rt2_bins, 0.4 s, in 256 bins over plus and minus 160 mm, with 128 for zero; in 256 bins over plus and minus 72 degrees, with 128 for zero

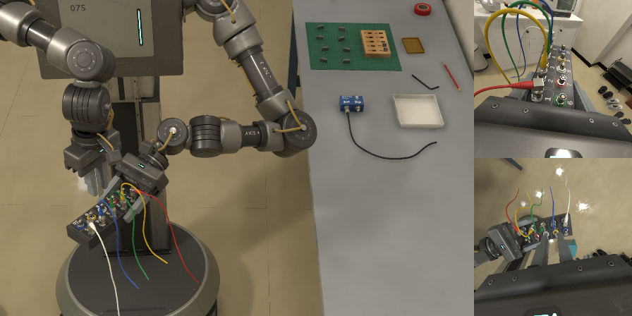R 578 -6 351, 0 0 -100, 74 -67 0, 18. L 519 17 228, 68 -62 -40, -67 -74 0, 70. Camera 1764 173 1424, -76 7 -65, 8 100 1

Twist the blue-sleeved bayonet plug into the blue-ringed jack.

0 128 127 89 128 128 127 213 128 128 128 128 128 128 116
